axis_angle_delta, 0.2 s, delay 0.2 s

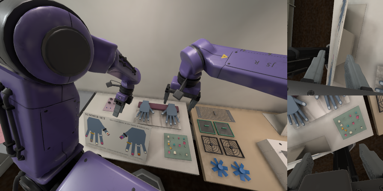R 424 -1 375, 0 0 -100, 0 -100 0, 94. L 335 274 267, -53 19 -83, 85 14 -51, 40. Base. Camera 123 31 706, 63 27 -73, 40 -92 0

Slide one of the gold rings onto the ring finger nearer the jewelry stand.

right position: 0.2 -0.3 0.2
left position: 0.3 0.4 -0.2; rotation: -0.34 0.90 0.26 0.2
base: 0.0 0.0 0.0
